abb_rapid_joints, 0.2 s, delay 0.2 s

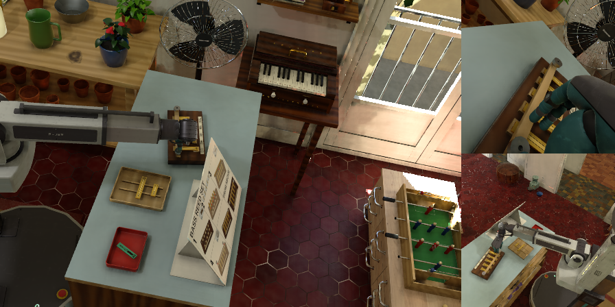R joints -2 85 153 36 -85 -92, 674 117 91, 1 0 -100, 0 100 0, 37, tips 16 21 121, 24 73 123, 6 73 123, -9 31 78, -18 32 70. Torso joints 693. Base. Camera 529 -1178 1584, 17 63 -75, 98 -10 14
MoveAbsJ [-1.6,85.5,152.9,36.4,-84.6,-91.8], vmax, fine, tool0;
g_MoveTo 36.8;
Set_thumb [15.5,21.3,121.4];
Set_index [23.6,73.0,122.7];
Set_middle [5.8,73.2,122.8];
Set_ring [-9.0,31.5,78.3];
Set_little [-18.5,32.4,70.1];
Set_torso [692.5];
Set_base [0.0,0.0,0.0];

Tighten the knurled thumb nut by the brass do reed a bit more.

MoveAbsJ [-0.9,85.6,170.2,36.0,-90.4,-98.1], vmax, fine, tool0;
g_MoveTo 36.9;
Set_thumb [15.7,21.0,121.3];
Set_index [23.6,72.4,122.6];
Set_middle [5.8,73.2,122.7];
Set_ring [-9.1,31.2,77.5];
Set_little [-18.1,32.6,70.6];
Set_base [-0.1,-0.2,0.0];
